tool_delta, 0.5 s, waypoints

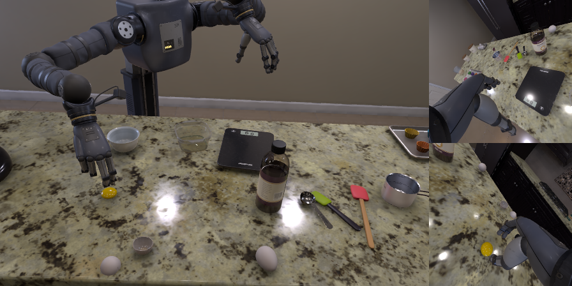R -256 544 643, 0 100 0, 51 0 -86, 48, tips 15 15 125, 24 78 125, 6 79 125, -10 40 66, -21 39 60. L 137 368 990, 0 100 0, -77 0 64, 96, tips 15 12 123, 21 -106 124, 4 -106 125, -13 -107 122, -28 -104 102. Camera 617, 2 56 83, 100 -4 0

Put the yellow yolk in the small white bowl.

R502498560500500500501t500500499i500500500m500500500r500500500l500500500 L499500500
